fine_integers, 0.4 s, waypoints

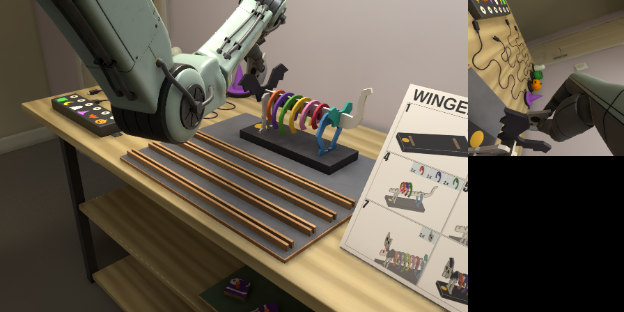R 583 537 189, 54 32 -78, -21 95 25, 0, tips 19 47 148, 22 65 150, 8 54 76, -13 52 67. Base. Camera 108 -402 464, 36 82 -44, 91 -41 -1
58317,53735,18859,-1644,24959,4005,0,1896,4712,14816,2221,6464,15050,806,5419,7613,-1344,5191,6737,0,0,0

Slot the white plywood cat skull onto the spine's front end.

58156,53665,17756,-1633,24669,4104,0,2595,8020,13310,2883,3076,13326,807,5428,7615,-1340,5103,6731,-1,-1,-2
